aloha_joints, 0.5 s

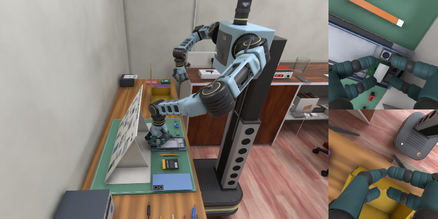R joints 30 82 -60 137 -114 83 116, 271 -291 141, -12 -7 -99, -51 86 0, 0, tips 1 0 133, 19 13 106, -19 13 105, -19 -12 105. L joints 63 46 -99 90 -111 63 75, 444 229 25, -1 1 -100, 91 41 0, 19, tips 19 18 109, 19 -18 109, -19 -18 109, -19 18 109. Torso joints 852. Base. Camera 458 913 676, -5 -84 -54, -100 5 2
[1.092, 0.806, -1.721, 1.570, -1.942, 1.103, 1.303, 0.17, 0.019, 0.018, 0.109, 0.019, -0.018, 0.109, -0.019, -0.018, 0.109, -0.019, 0.018, 0.109, 0.519, 1.426, -1.048, 2.391, -1.991, 1.451, 2.018, 0.00, 0.001, 0.000, 0.133, 0.019, 0.013, 0.106, -0.019, 0.013, 0.105, -0.019, -0.012, 0.105, 0.852, 0.000, 0.000, 0.000]

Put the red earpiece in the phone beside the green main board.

[1.055, 0.753, -1.648, 1.595, -1.983, 1.172, 2.176, 0.17, 0.019, 0.018, 0.109, 0.019, -0.018, 0.109, -0.019, -0.018, 0.109, -0.019, 0.018, 0.109, 0.518, 1.426, -1.048, 2.390, -1.992, 1.449, 2.017, 0.00, 0.001, 0.000, 0.133, 0.019, 0.013, 0.106, -0.019, 0.013, 0.105, -0.019, -0.012, 0.106, 0.853, 0.000, 0.000, 0.000]
